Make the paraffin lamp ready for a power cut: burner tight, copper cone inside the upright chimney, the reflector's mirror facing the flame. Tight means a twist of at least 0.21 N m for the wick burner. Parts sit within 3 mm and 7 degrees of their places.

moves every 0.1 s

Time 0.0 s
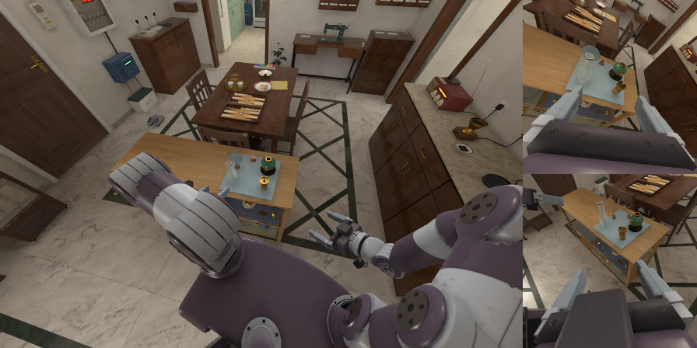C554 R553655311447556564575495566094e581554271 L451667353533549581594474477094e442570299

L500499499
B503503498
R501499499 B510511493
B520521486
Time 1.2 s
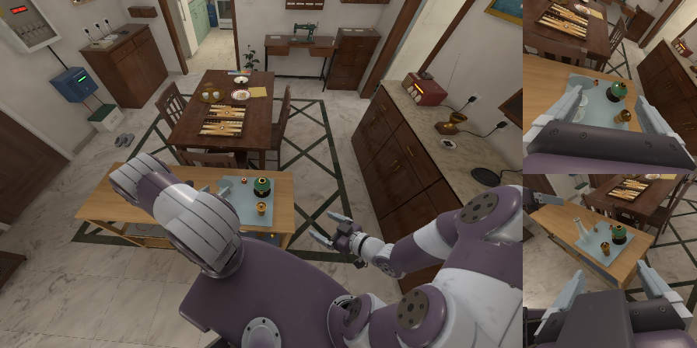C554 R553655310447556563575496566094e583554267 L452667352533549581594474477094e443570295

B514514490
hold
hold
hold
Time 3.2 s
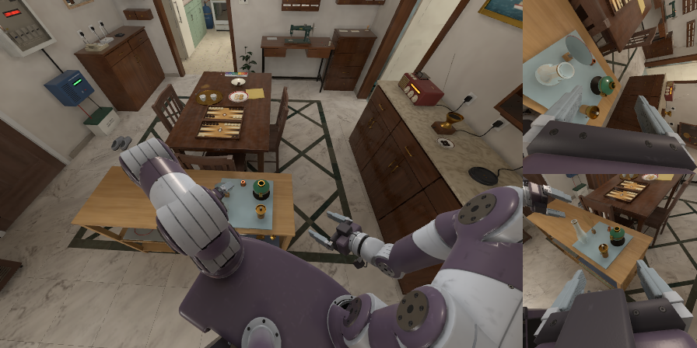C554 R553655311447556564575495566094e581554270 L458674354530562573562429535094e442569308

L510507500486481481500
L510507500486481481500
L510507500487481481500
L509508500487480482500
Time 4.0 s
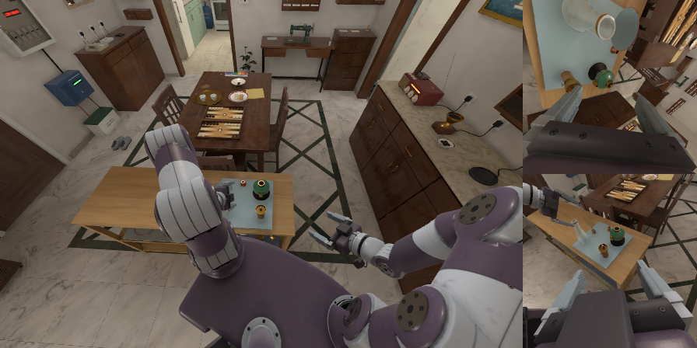C554 R553655311447556564575495566094e581554270 L466681355526574562487439578094e449569320

L509508500488478484500
L509507500488477485500
L509507500488477485500
L509507500488477485500
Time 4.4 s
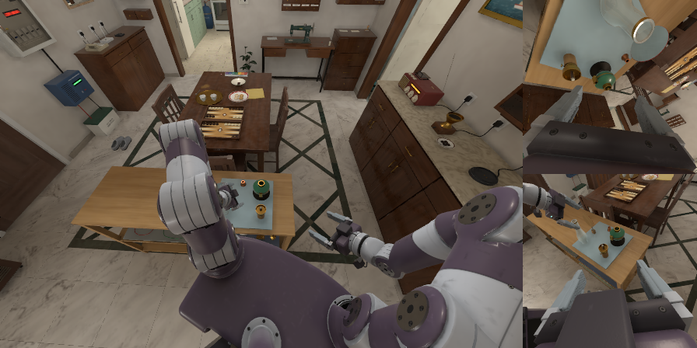C554 R553655311447556564575495566094e581554270 L470685355523580556448461576094e454570326

L509507499488477486500
L509507500489476487500
L510508500489476487500
L510507500489476487500
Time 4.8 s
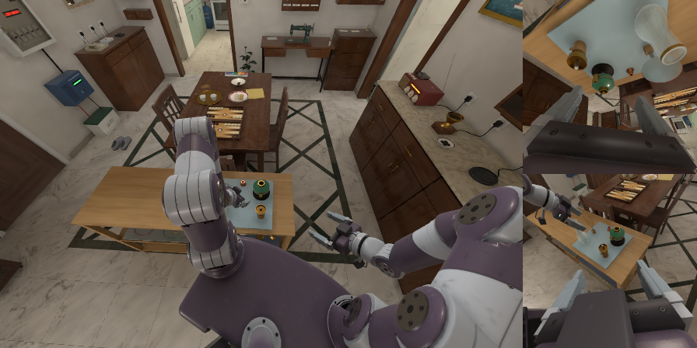C554 R553655311447556564575496566094e581554270 L473688355520584550419486557094e460570330

L509507500489475487500
L509507500489474488500
L509507500489474488500
L509507499490474489500
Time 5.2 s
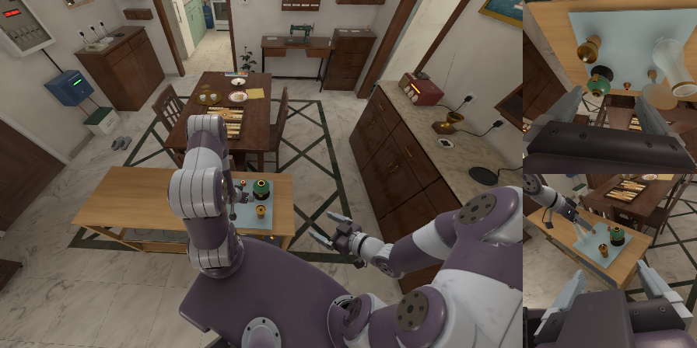C554 R553655311447556564575496566094e581554270 L477692356518589543403509522094e466571334

L509507499490474490500
L509507500490474490500
L509507500490474490500
L508507500491473491500
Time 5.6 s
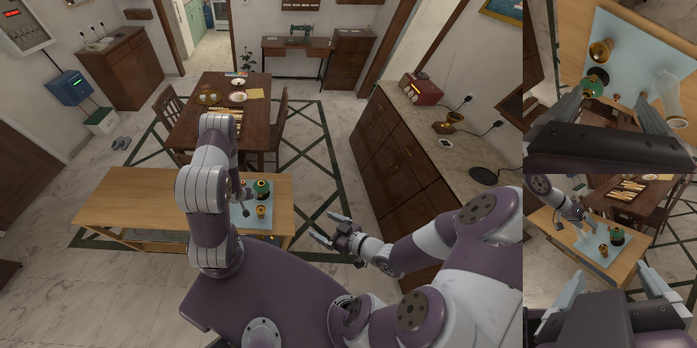C554 R553655311447556564575496566094e581554270 L481695356515592536404523481094e471572337

L508507499491472492500
L509507499491472492500
L509506500491473492500
L509507499491473493500
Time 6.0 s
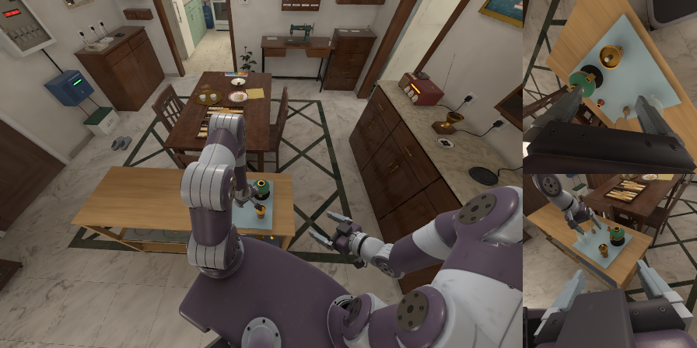C554 R553655311447556564575496566094e581554270 L484699356512595529424527442094e477574339

L509507499492472494500
L509507499492471494500
L508506500492471494500
L508506500492471495500
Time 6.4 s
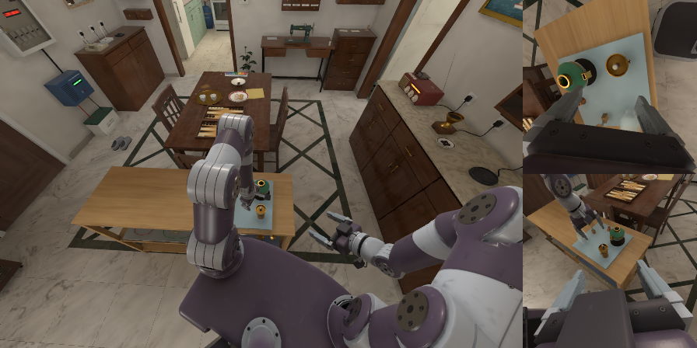C554 R553655311447556564575496566094e581554270 L488702356509597521458523412094e482576341

L508507499493472496500
L509507499493472497500
L509507499493471497500
L508506500493471497500
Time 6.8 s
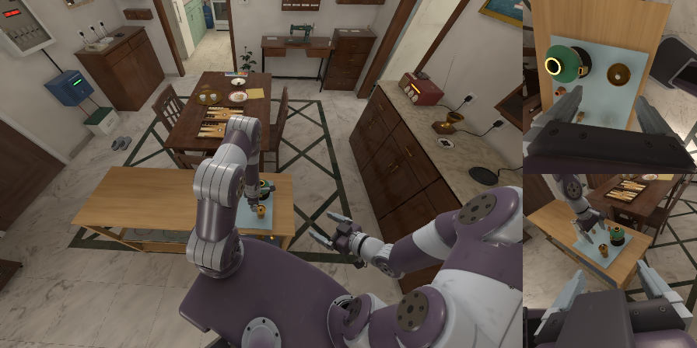C554 R553655311447556564575496566094e581554270 L492705357505599514499514401094e486578343

L508506500494471498500
L508506499494471499500
L508506499494472499500
L505504499497483500500
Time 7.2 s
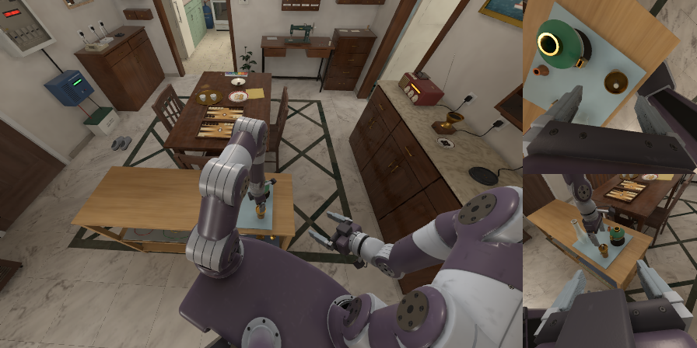C554 R553655311447556564575496566094e581554270 L495708357503600507539505408094e490581345

L502501499499494500500
hold
hold
L503502499498488500500
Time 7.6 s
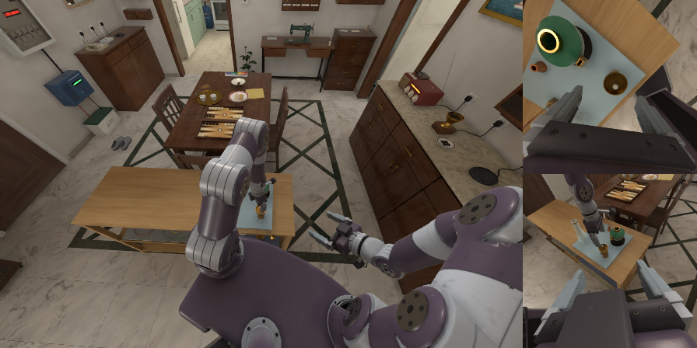C554 R553655311447556564575496566094e581554270 L496708357502600506542504409094e491582345

L506506500496477500500
L507510500495475501500
L506512500496479501500
L504514499498488501500
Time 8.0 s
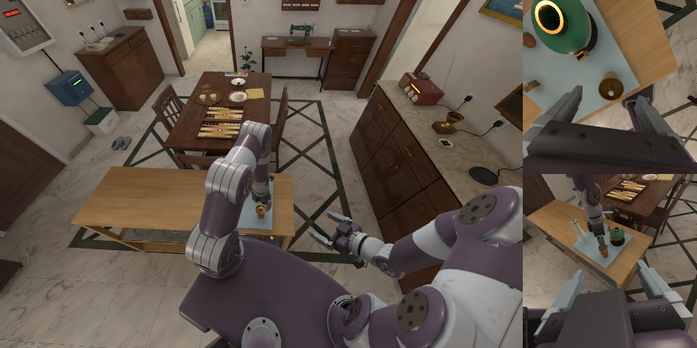C554 R552655311447556564575496566094e581554270 L498713357500600500570500428094e494586346

L501514499
L500509499
L499502499501500500500
hold
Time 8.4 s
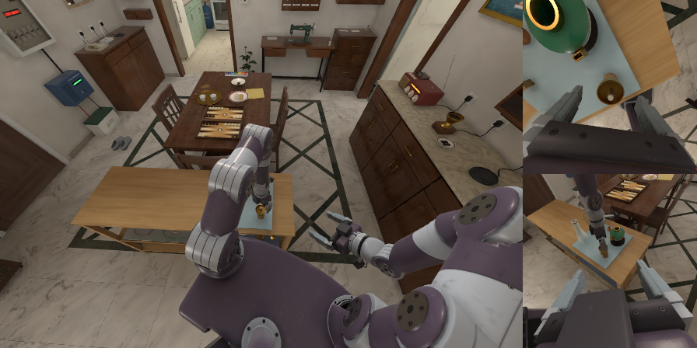C554 R552655311447556564575496566094e581554270 L499716357500600500571500429094e495590348

hold
hold
hold
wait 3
L499508496500501500496
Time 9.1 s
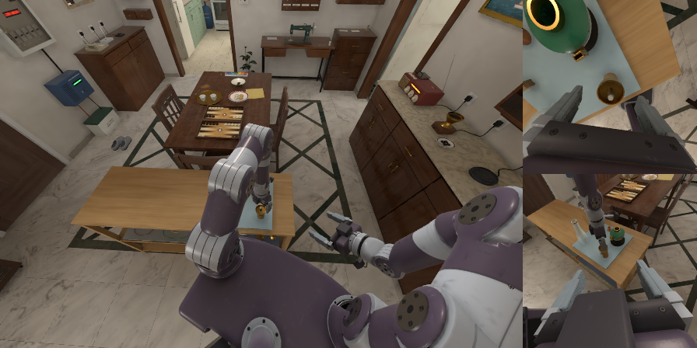C554 R552655311447556564575496566094e581554270 L499717357500600500570500429091e495590348

Re500500499 L498518494e503518508
L497523494
L498522496
L499520497
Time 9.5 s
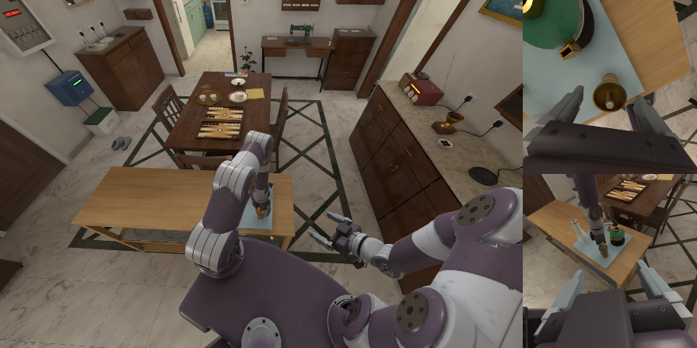C554 R552656311447556564575496566094e581555270 L498727355500600500570500428090e496598350

L500517498
L499509499
L499502499
hold
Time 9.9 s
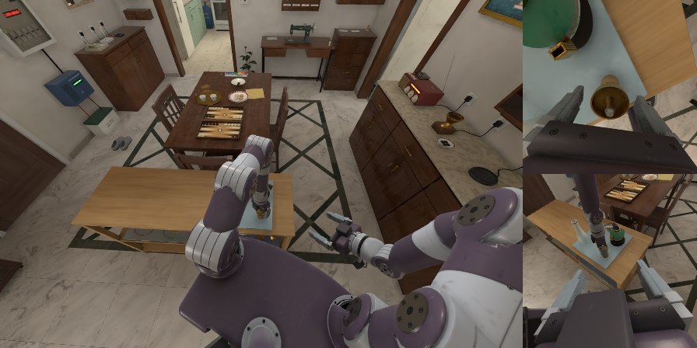C554 R552655311447556564575496566094e581555270 L498730355500600500570500428090e496603351

hold
L500499499500500500460
L500499499500500500460
L500499499500500500460
L500499499500500500460
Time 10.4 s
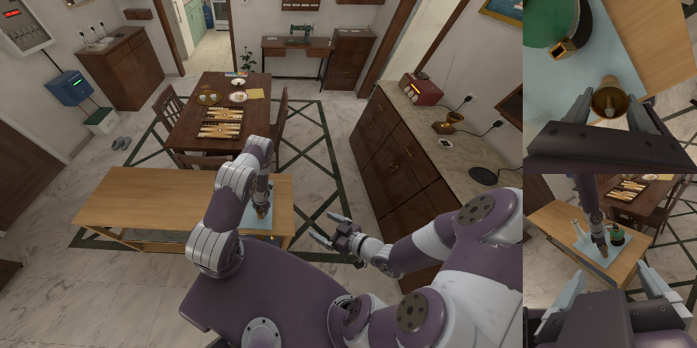C554 R552655311447556564575496566094e581555270 L498730355500600500570500428059e496603351

L500498499500500500490
L500493500500500500490
L499485499500500500490
L499476499
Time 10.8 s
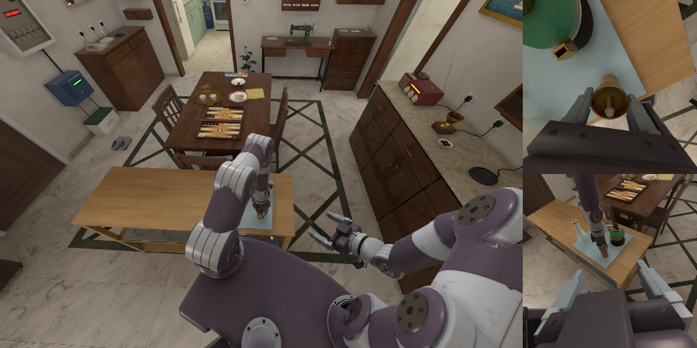C554 R552655311447556564575496566094e581555270 L498728355500600500570500428059e496600351

L500470500
L501466501
L504466506500499500500
Re500500501 L512469520499496500500e500477491
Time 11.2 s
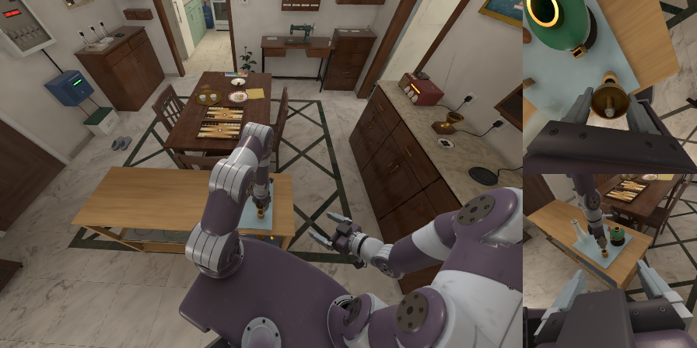C554 R552655311447556564575496566094e581555270 L498714356500600500570500429059e495587348

L520474535499493500500
L520476545500491500500
L513477548500491500500
L500477548500491500500
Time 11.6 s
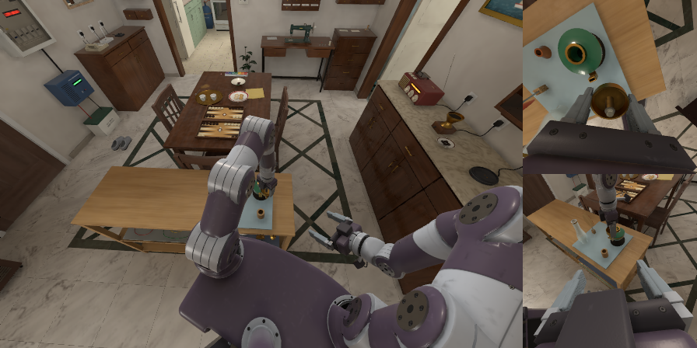C554 R552655311447556564575496566094e580554270 L506703374500600499578500438059e495582347

L488478546501491500500
L483481541501492500500
L482487533501493500500
L487495522501495500500
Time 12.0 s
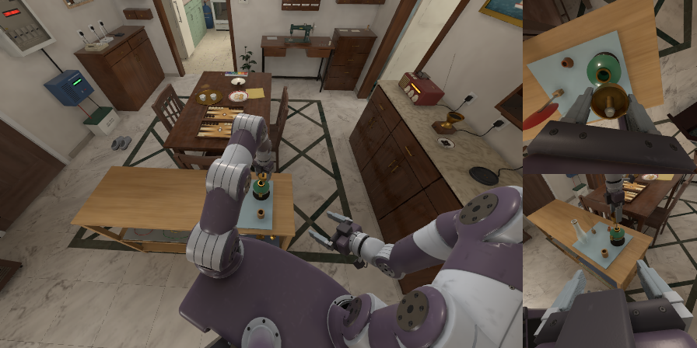C554 R552655311447556564575496566094e581554270 L501696390500600499584499446059e489583351

L493503511
hold
L500501500
hold
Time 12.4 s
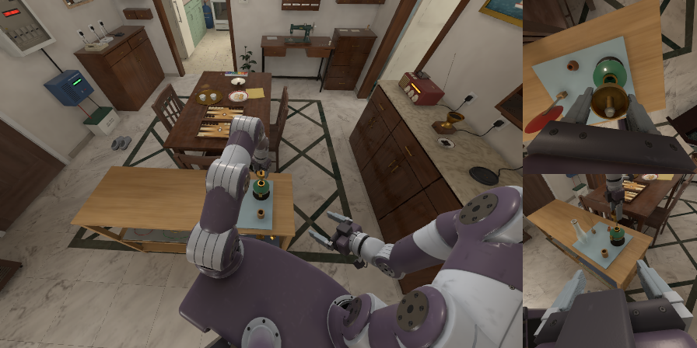C554 R552655311447556564575496566094e581554269 L498697394500600500586500449059e487585352

hold
hold
L500507498
L500514498
L500518498
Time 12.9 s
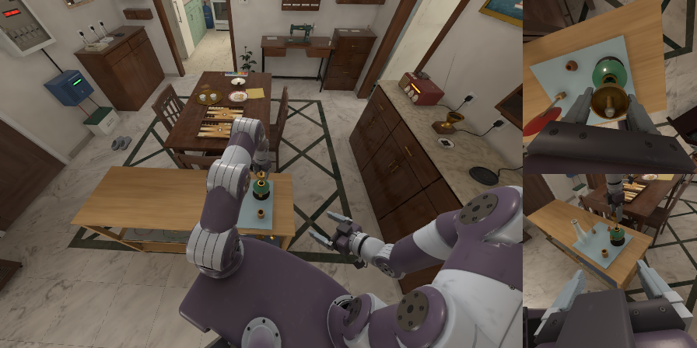C554 R552655311447556564575496566094e581554270 L498700394500600499586500449059e488588353

L500518499
L500517499
L499515498
L500513499
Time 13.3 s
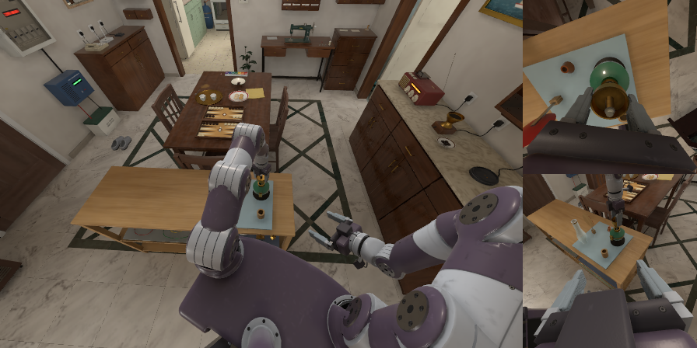C554 R552655311447556564575496566094e581554270 L498708394500600499586500449059e488594354

L500511499
L500508499
L499507499
hold
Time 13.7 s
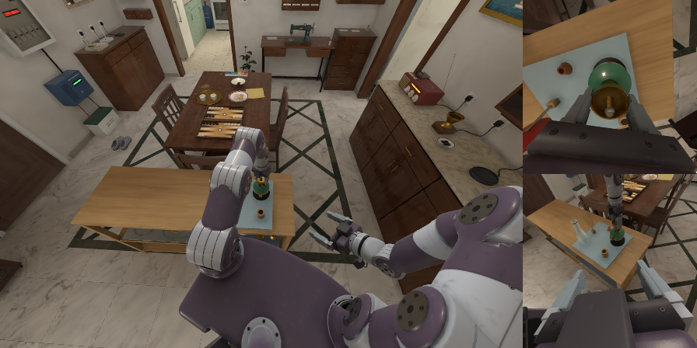C554 R552655311447556564575496566094e581554270 L498712394500600500586500449059e488598355

L500502499
hold
hold
L500502499500521500500
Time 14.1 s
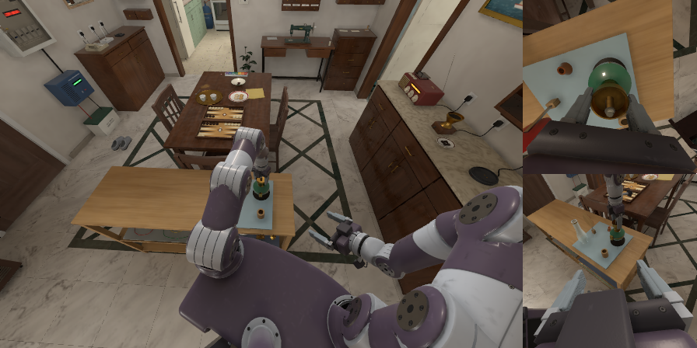C554 R553655311447556564575496566094e581554270 L498712395500600500586500449059e488598355

L500502499500543500500
L500502499500552500500
L500502499500552500500
L500502499500552500500
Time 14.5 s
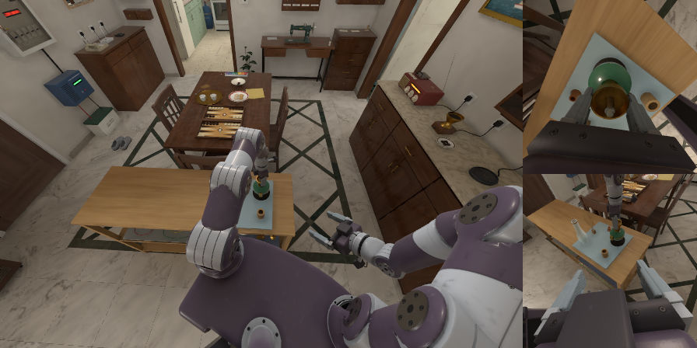C554 R553655311447556564575496566094e581554270 L498712395500600500526500403059e488598355

L500502499500553500500
L500502499500553500500
L500502499500553500500
L500502499500553500500
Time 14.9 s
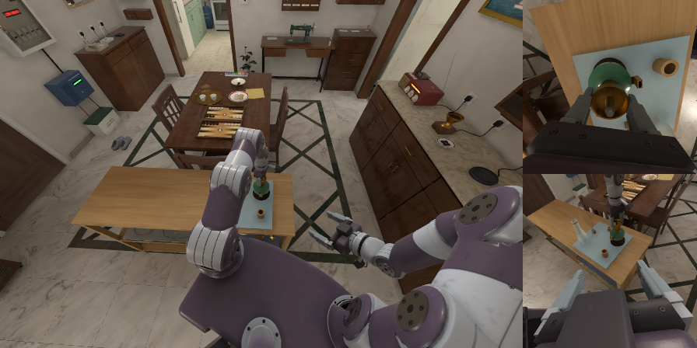C554 R553655311447556564575496566094e581554270 L498712395500600499451499413059e488598355

L500502499500553500500
L500502499500553500500
L500502499500553500500
L500502499500553500500
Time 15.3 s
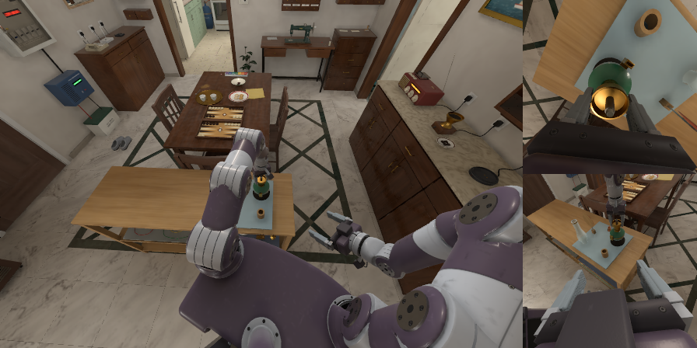C554 R553655311447556564575496566094e581554270 L498712394500600499404500471059e488598355

L500502499500553500500
L500502499500553500500
L500502499500552500500
L500502499500553500500
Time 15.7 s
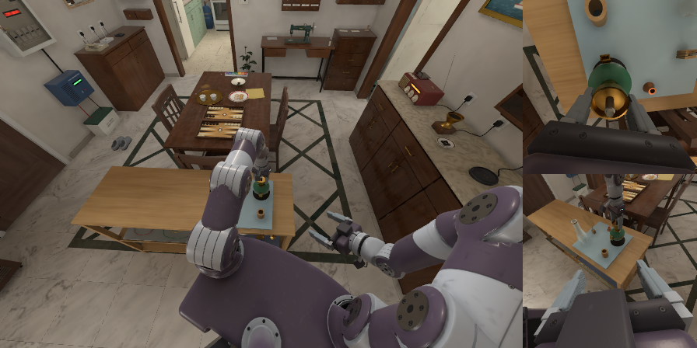C554 R553655311447556564575496566094e581554270 L498712394500600499411500546059e488599355

L500502499500553500500
L500502499500553500500
L500502499500553500500
L500502499500552500500
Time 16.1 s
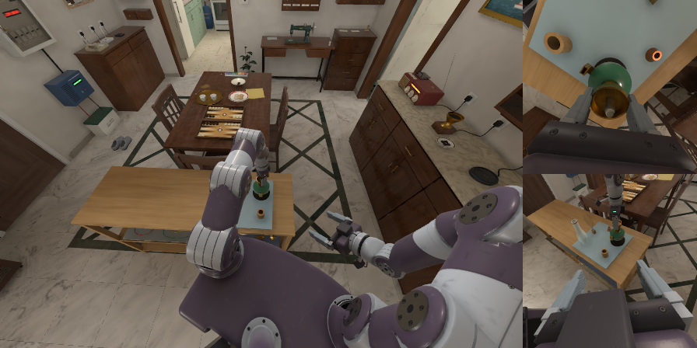C554 R553655311447556564575496566094e581554270 L498712394500600499468501595059e488599355

L500502499500553500500
L500502499500554500500
L500502499500553500500
L500502499500553500500
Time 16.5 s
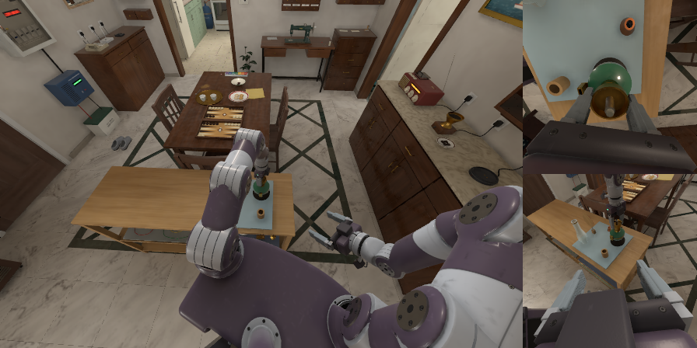C554 R553655311447556564575496566094e581554270 L498712395500600499544501590059e488599355

L500502499500553500500
L500502499500553500500
L500502499500553500500
L500502499500553500500
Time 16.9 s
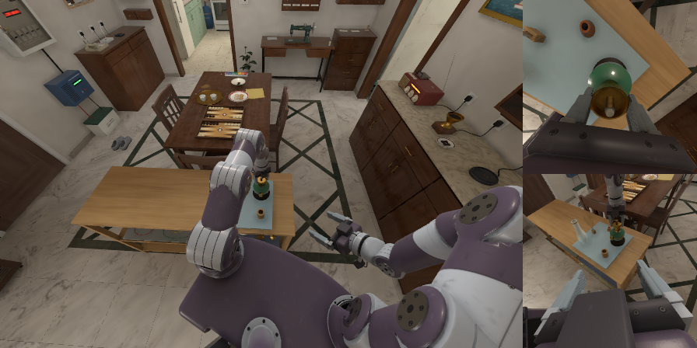C554 R553655311447556564575496566094e581554270 L498713395500600499594500534059e488599355

L500502499500549500500
L500502499500531500500
L500502499500512500500
L500502499500503500500
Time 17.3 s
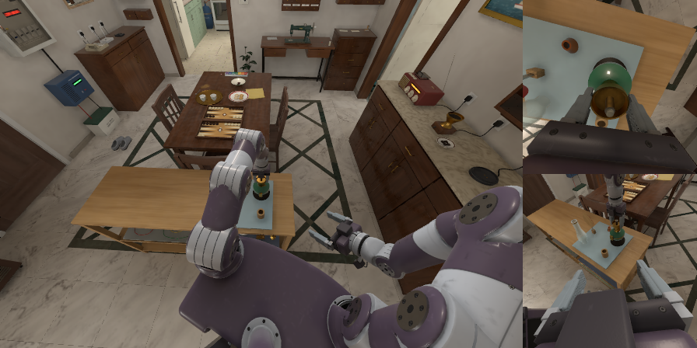C554 R553655311447556564575496566094e581554270 L498713395500600499600500498059e488599355

hold
L500502499500500500515
hold
hold
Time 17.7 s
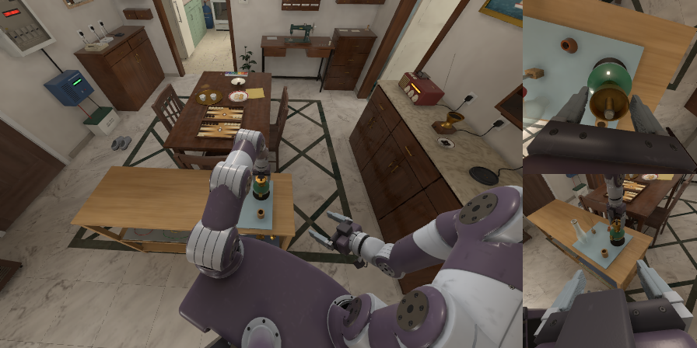C554 R553655311447556564575496566094e581554270 L498713394500600499600500498074e488600354

hold
L499498498500497500500
L500499498500479500500
L500499499500459500500
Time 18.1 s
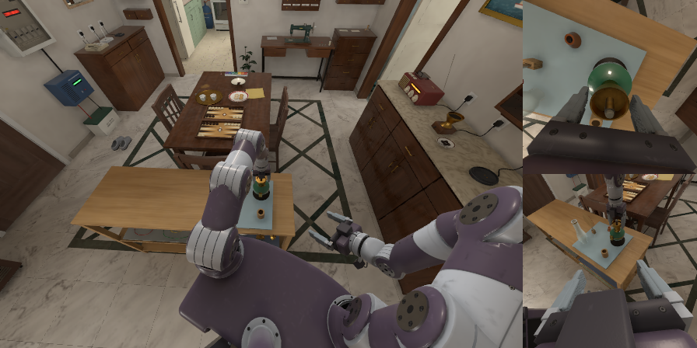C554 R552655311447556564575496566094e581554270 L498713394500600499598500518074e488599355

L500499499500449500500
L500499499500447500500
L500499499500447500500
L500499499500447500500
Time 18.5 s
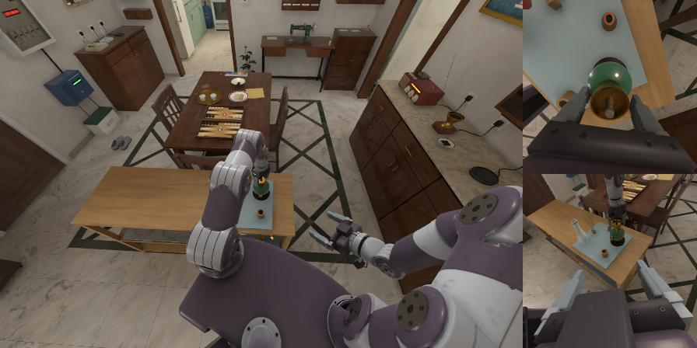C554 R552655311447556564575496566094e581554270 L498713394500600499565501576074e488599354

L499499499500448500500
L499499499500448501500
L500498499500448501500
L501499499500447500500
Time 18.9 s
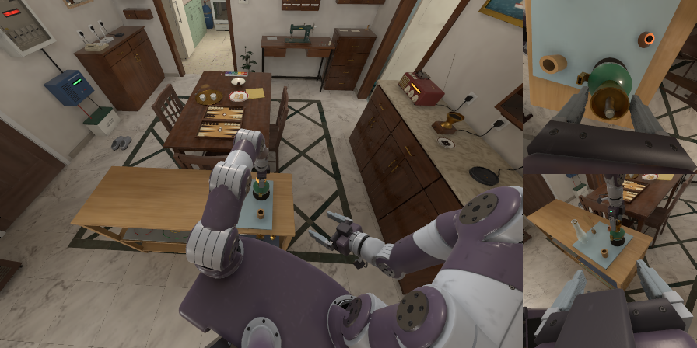C554 R552655311447556564575496566094e581554270 L498713394500600499483501599074e488599354

L500499499500447500500
Re500500499 L499499499500447500500e500498503
L500498499500447500500
L500499499500447500500
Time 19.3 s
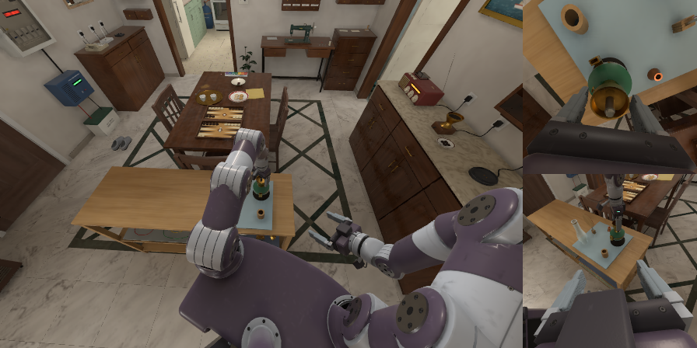C554 R552655311447556564575496566094e581555269 L498714394500600499419500558074e488599355

L500499499500447500500
L500499499500447500500
L500499498500447500500
L500499498500448500500
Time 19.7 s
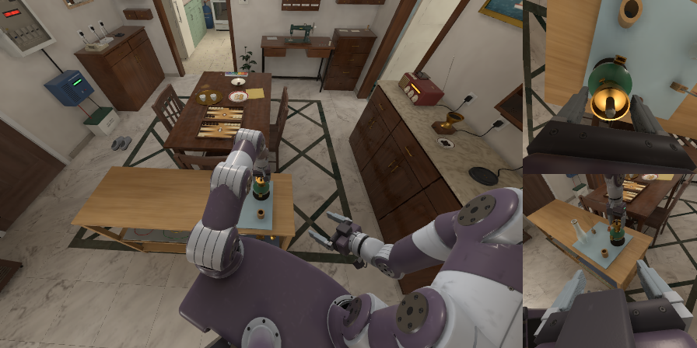C554 R552655311447556564575496566094e581555269 L498714394500600499401500484074e488599355

L500498499500448500500
L499499499500447500500
L499499499500447500500
L500499499501447500500
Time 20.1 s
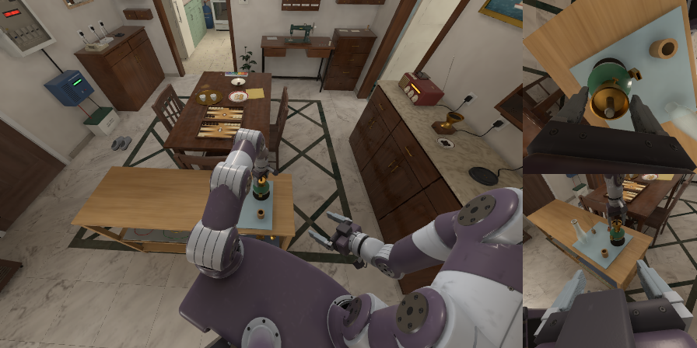C554 R552655311447556564575496566094e581555269 L498713394500600499441499419074e488599355

L500498499501447500500
L500499499500448500500
L500499499500448500500
L500499499500447500500
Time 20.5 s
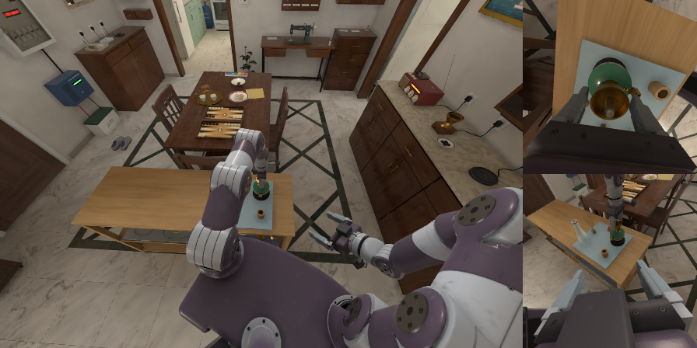C554 R552655311447556564575496566094e581555269 L498713394500600499515499401074e488599355

L500498499500447500500
L500498499500448500500
L500499499500448500500
L500499499500451500500
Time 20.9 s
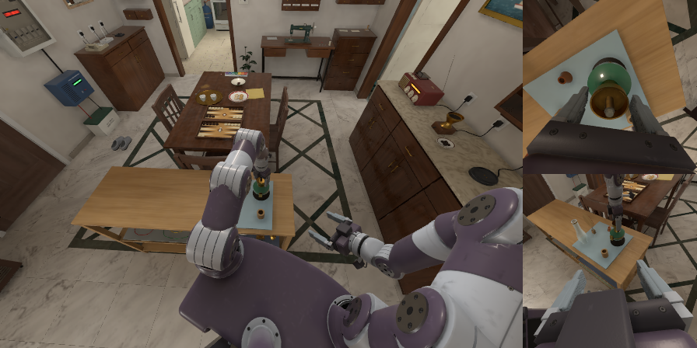C554 R552655311447556564575496566094e581555269 L498713394500600499580499440074e488599355

L499499499500469501500
L499499500501488501500
L500499499501498500500
hold
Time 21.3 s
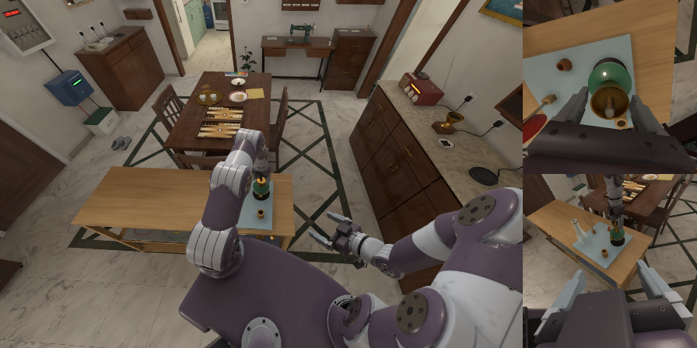C554 R552655311447556564575496566094e581555269 L498713394500600500590500456074e488599355

hold
L500499499500501500460
L500499499500500500460
L500499499500500500460
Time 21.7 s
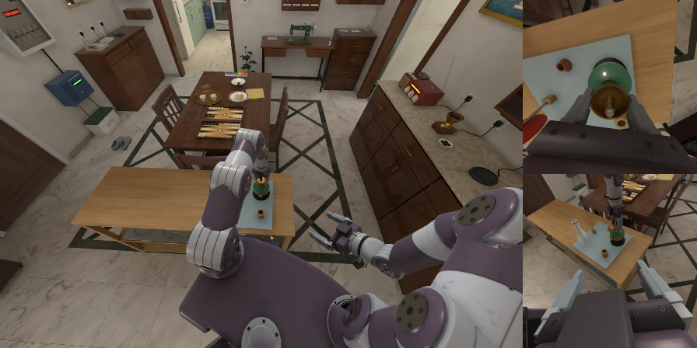C554 R552655311447556564575496566094e581555269 L498713394500600500590500456059e488599355

L500499499500500500490
L500499499500504500490
L500499499500522500490
L500499499500541500500
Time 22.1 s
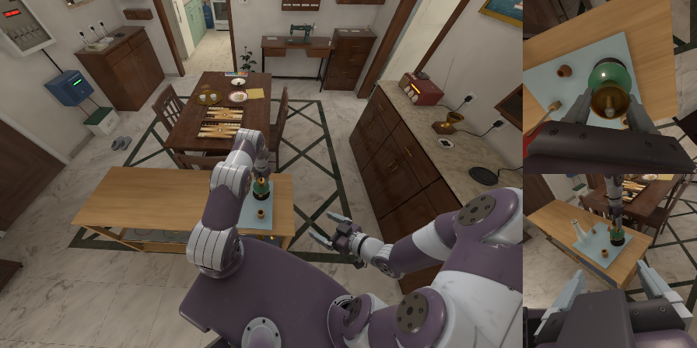C554 R552655311447556564575496566094e581555269 L498713394500600500578500438059e488599355

L500499499500551500500
L500499499500552500500
L500499499500553500500
L500499499500553500500
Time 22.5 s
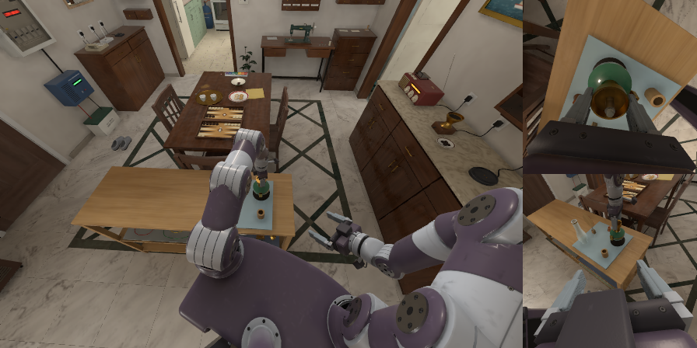C554 R552655311447556564575496566094e581555269 L498713394500600499512499401059e488599355

L500499499500553500500
L500499499500553500500
L500499499500553500500
L500499499500553500500
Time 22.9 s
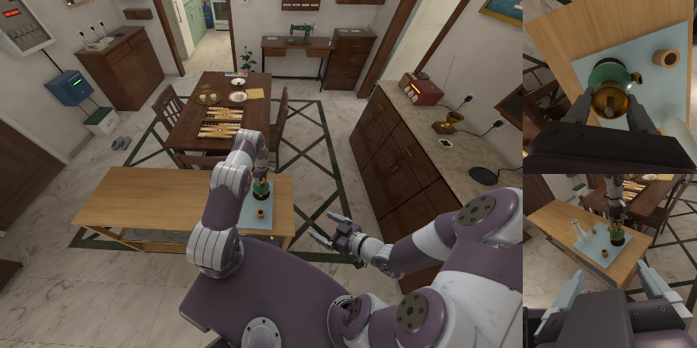C554 R552655311447556564575496566094e581555269 L498713394500600499447499416059e488599355

L500499499500553500500
L500499499500552500500
L500499499500552500500
L500499499500553500500
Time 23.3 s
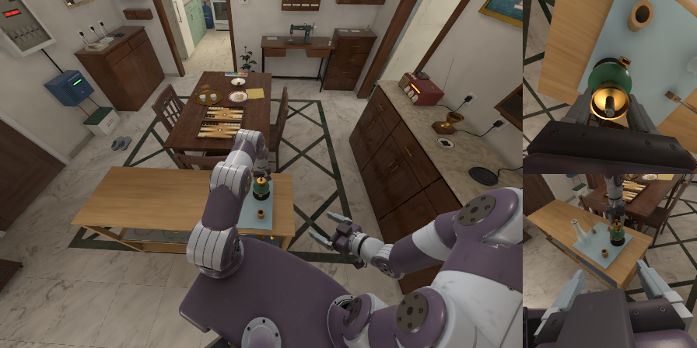C554 R552655311447556564575496566094e581555269 L498714394500600499401500487059e488600355

L500499499500554500500
L500499499500553500500
L500499499500553500500
L500499499500553500500
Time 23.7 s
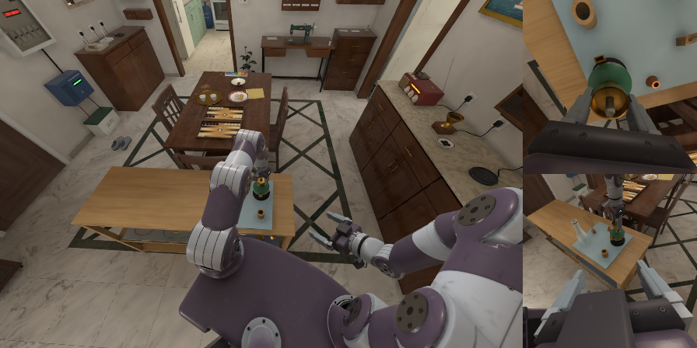C554 R552655311447556564575496566094e581555269 L498714394500600499420500561059e488600354

L500499499500553500500
L500499499500553500500
L500499499500553500500
L500499499500553500500
